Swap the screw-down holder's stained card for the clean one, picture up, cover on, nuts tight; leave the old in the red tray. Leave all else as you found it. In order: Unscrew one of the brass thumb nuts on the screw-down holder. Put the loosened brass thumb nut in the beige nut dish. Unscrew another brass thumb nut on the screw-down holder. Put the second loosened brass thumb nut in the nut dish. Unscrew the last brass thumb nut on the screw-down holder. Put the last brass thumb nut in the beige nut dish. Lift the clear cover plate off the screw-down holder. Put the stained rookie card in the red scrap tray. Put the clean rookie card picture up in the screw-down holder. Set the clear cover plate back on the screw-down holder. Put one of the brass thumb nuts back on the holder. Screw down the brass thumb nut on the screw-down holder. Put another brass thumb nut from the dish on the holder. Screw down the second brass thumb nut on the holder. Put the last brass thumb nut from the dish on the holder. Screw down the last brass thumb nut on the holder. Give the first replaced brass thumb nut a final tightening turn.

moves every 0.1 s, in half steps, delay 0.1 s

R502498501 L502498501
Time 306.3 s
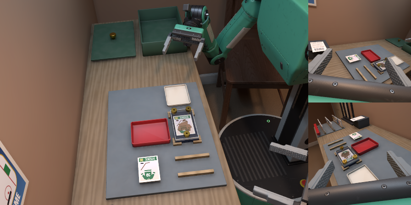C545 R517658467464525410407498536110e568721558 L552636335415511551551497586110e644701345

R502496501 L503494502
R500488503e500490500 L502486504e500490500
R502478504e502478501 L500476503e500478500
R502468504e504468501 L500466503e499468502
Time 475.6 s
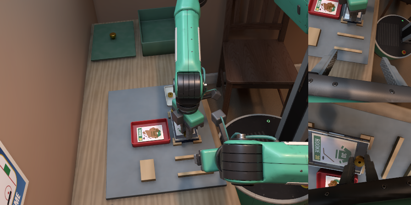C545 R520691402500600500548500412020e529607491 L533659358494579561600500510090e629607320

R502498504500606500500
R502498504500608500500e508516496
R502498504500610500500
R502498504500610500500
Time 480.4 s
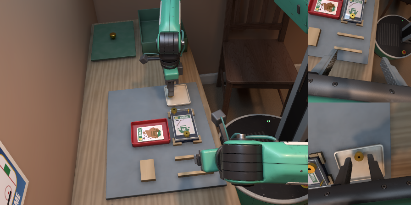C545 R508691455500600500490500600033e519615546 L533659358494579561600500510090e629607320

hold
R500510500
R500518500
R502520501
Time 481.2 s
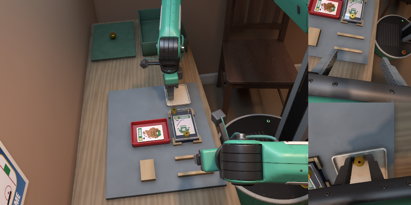C545 R508696455501600500490500600033e520618545 L533659358494579561600500510090e629607320

hold
hold
R500498503500500500468
hold
hold
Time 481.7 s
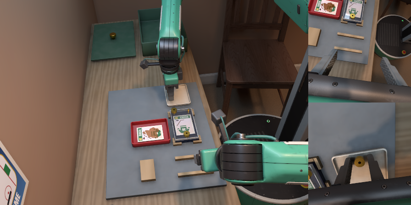C545 R508696455501600500490500600025e520618545 L533659358494579561600500510090e629607320

hold
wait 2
R502476501500488500500
R502452501500470500500
R504444498500440500500
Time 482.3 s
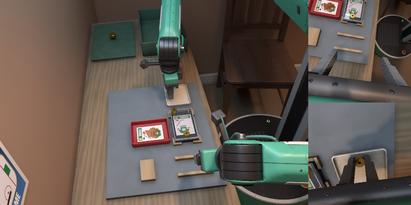C545 R508695455501600500487500599020e519617545 L533659358494579561600500510090e629607320

R506450495500412500500
R510468490500398500500
R513484485500396500500
R517494480500394500500
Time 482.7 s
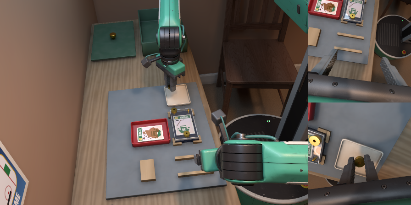C545 R509685453500600500433500574020e516609544 L533659358494579561600500510090e629607320

R515496479500394500500
R515498479500394500500
R515496479500394500500
R515496479500394500500
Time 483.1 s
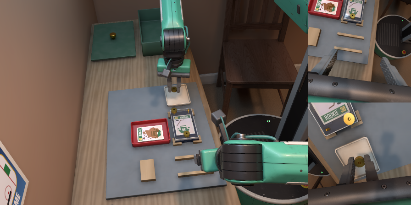C545 R512684448500600500400500503020e515605539 L533659358494579561600500510090e629607320

R516498477500394500500
R515498479500396500500
R515496479500394500500
R517496480500392500500
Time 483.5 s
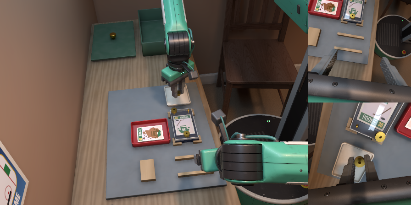C545 R515684443500600500428500430020e514601532 L533659358494579561600500510090e629607320

R517498480500394500500
R516498477500394500500
R516498477500394500500
R517496480500394500500
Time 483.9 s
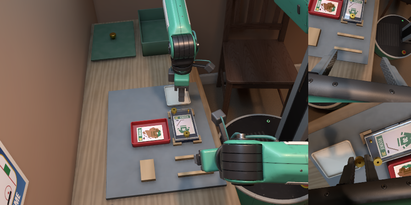C545 R518684438500600500501500400020e514598526 L533659358494579561600500510090e629607320

R517496480500394500500
R515496479500396500500
R514498480500400500500
R510498485499422502500
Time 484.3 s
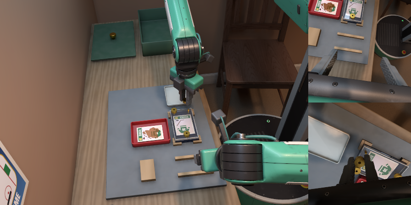C545 R521684433500600500573500432020e515596520 L533659358494579561600500510090e629607320

R510498490499446502500
R507498497500470500500
R502498501500490500500
hold
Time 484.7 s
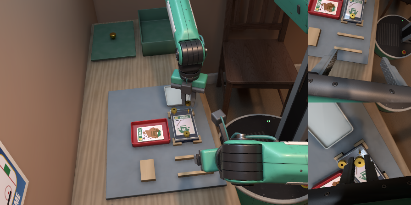C545 R523684430500600500595500470020e516595518 L533659358494579561600500510090e629607320

hold
hold
R505508503
R507520507
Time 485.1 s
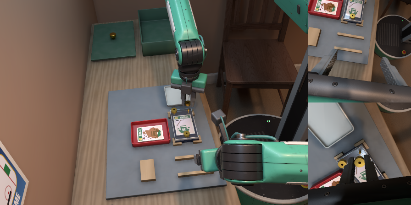C545 R523684430500600500595500470020e515595518 L533659358494579561600500510090e629607320

R505522506
R502518504
R502516501
R502514501
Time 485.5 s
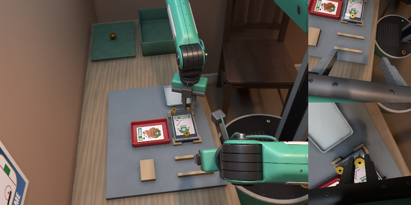C545 R524689431500600500595500470020e516598517 L533659358494579561600500510090e629607320

R500510503
R500506503
hold
R502500501
